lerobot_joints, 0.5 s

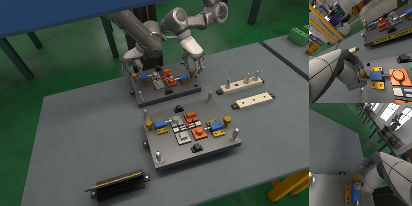R joints 92 19 -130 101 -75 64 26, 356 -136 80, 0 0 -100, -50 -87 0, 33, tips 15 26 134, 25 75 135, 7 75 135, -11 44 71. L joints 11 24 -60 123 -17 -107 87, 433 127 82, 0 0 -100, -89 -46 1, 33, tips 15 -26 134, 25 -76 135, 7 -75 135, -11 -43 71. Torso joints 871. Base. Camera 1077 -161 643, -67 9 -74, 26 96 -11
{"right_j1.pos": 91.6, "right_j2.pos": 18.7, "right_j3.pos": -130.3, "right_j4.pos": 101.1, "right_j5.pos": -74.6, "right_j6.pos": 64.1, "right_j7.pos": 26.5, "right_grip.pos": 32, "right_thumb_x.pos": 14.5, "right_thumb_y.pos": 26.0, "right_thumb_z.pos": 134.2, "right_index_x.pos": 25.4, "right_index_y.pos": 75.1, "right_index_z.pos": 135.4, "right_middle_x.pos": 6.9, "right_middle_y.pos": 75.2, "right_middle_z.pos": 135.4, "right_ring_x.pos": -10.6, "right_ring_y.pos": 43.6, "right_ring_z.pos": 70.9, "left_j1.pos": 10.9, "left_j2.pos": 24.1, "left_j3.pos": -60.3, "left_j4.pos": 123.0, "left_j5.pos": -16.6, "left_j6.pos": -107.1, "left_j7.pos": 86.9, "left_grip.pos": 32, "left_thumb_x.pos": 14.5, "left_thumb_y.pos": -26.0, "left_thumb_z.pos": 134.3, "left_index_x.pos": 25.4, "left_index_y.pos": -75.6, "left_index_z.pos": 135.0, "left_middle_x.pos": 6.9, "left_middle_y.pos": -75.2, "left_middle_z.pos": 134.9, "left_ring_x.pos": -10.8, "left_ring_y.pos": -43.4, "left_ring_z.pos": 71.1, "t1.pos": 871.1, "forward.pos": 0.0, "left.pos": 0.0, "turn_left.pos": 0.0}

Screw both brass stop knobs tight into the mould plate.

{"right_j1.pos": 91.4, "right_j2.pos": 18.9, "right_j3.pos": -130.2, "right_j4.pos": 100.9, "right_j5.pos": -74.0, "right_j6.pos": 64.2, "right_j7.pos": 26.9, "right_grip.pos": 19, "right_thumb_x.pos": 15.6, "right_thumb_y.pos": 32.6, "right_thumb_z.pos": 134.2, "right_index_x.pos": 25.4, "right_index_y.pos": 69.6, "right_index_z.pos": 135.4, "right_middle_x.pos": 6.9, "right_middle_y.pos": 68.1, "right_middle_z.pos": 135.4, "right_ring_x.pos": -10.6, "right_ring_y.pos": 43.9, "right_ring_z.pos": 70.2, "left_j1.pos": 11.2, "left_j2.pos": 24.5, "left_j3.pos": -60.6, "left_j4.pos": 123.1, "left_j5.pos": -16.4, "left_j6.pos": -106.5, "left_j7.pos": 86.0, "left_grip.pos": 19, "left_thumb_x.pos": 15.6, "left_thumb_y.pos": -33.1, "left_thumb_z.pos": 134.3, "left_index_x.pos": 25.5, "left_index_y.pos": -67.7, "left_index_z.pos": 135.0, "left_middle_x.pos": 6.9, "left_middle_y.pos": -66.5, "left_middle_z.pos": 134.9, "left_ring_x.pos": -10.8, "left_ring_y.pos": -43.3, "left_ring_z.pos": 71.0, "t1.pos": 871.1, "forward.pos": 0.0, "left.pos": -0.1, "turn_left.pos": 0.0}
